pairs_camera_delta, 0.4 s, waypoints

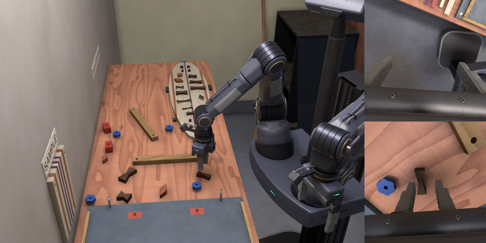R 82 168 1611, 1 84 55, 45 -50 74, 32. L 342 230 1049, 2 84 55, -32 -51 80, 110. Base. Camera 1080, -2 -84 -54

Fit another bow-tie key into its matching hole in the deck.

R: position x=+4 y=+14 z=-7 rotation rx=-0.2 ry=+0.3 rz=+0.1 | L: position x=+0 y=+0 z=+0 | base forward=+0 left=+0 turn_left=+0.0
